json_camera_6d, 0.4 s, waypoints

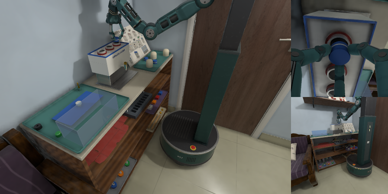R -206 -415 1059, 2 79 61, 64 46 -61, 32, tips 0 -24 152, 21 12 152, -21 12 151. Base. Camera 1362, -2 -79 -61
{"arm": {"position": [-0.206, -0.415, 1.059], "rotation": [0.765, -0.407, 0.500, 0.644, 0.456, -0.614], "gripper": 0.032, "thumb": [0.000, -0.024, 0.152], "index": [0.021, 0.012, 0.152], "middle": [-0.021, 0.012, 0.151]}, "base": [0.000, 0.000, 0.000]}

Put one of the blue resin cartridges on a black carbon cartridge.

{"arm": {"position": [-0.207, -0.414, 1.063], "rotation": [0.766, -0.403, 0.500, 0.642, 0.458, -0.615], "gripper": 0.017, "thumb": [0.000, -0.013, 0.148], "index": [0.006, 0.004, 0.144], "middle": [-0.006, 0.003, 0.144]}, "base": [0.000, 0.000, 0.000]}
